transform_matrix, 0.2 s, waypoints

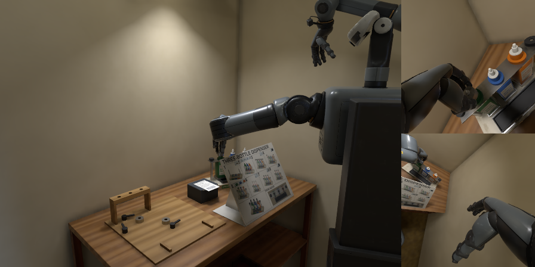R 385 116 691, -7 -39 -92, 89 39 -23, 96, tips 17 -13 122, 29 106 123, 6 107 125, -18 107 121. L 521 606 187, -1 1 -100, -88 -48 1, 27, tips 17 -25 123, 26 -69 124, 6 -67 124, -13 -42 57. Base. Camera -967 268 653, 93 29 -23, 29 -96 -1
right matrix: -0.449 0.891 -0.065 0.385 0.833 0.390 -0.392 0.116 -0.324 -0.230 -0.918 0.691; gripper: 0.096; thumb: 0.017 -0.013 0.122; index: 0.029 0.106 0.123; middle: 0.006 0.107 0.125; ring: -0.018 0.107 0.121
left matrix: 0.482 -0.876 -0.013 0.521 -0.876 -0.482 0.012 0.606 -0.017 0.006 -1.000 0.187; gripper: 0.027; thumb: 0.017 -0.025 0.123; index: 0.026 -0.069 0.124; middle: 0.006 -0.067 0.124; ring: -0.013 -0.042 0.057
base: 0.000 0.000 0.000

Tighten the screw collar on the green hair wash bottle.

right matrix: -0.449 0.891 -0.066 0.387 0.833 0.390 -0.393 0.117 -0.324 -0.231 -0.917 0.691; index: 0.029 0.106 0.124
left matrix: 0.202 -0.979 -0.011 0.523 -0.979 -0.202 0.010 0.607 -0.012 0.008 -1.000 0.185; gripper: 0.013; thumb: 0.019 -0.041 0.119; index: 0.025 -0.062 0.123; middle: 0.006 -0.062 0.122
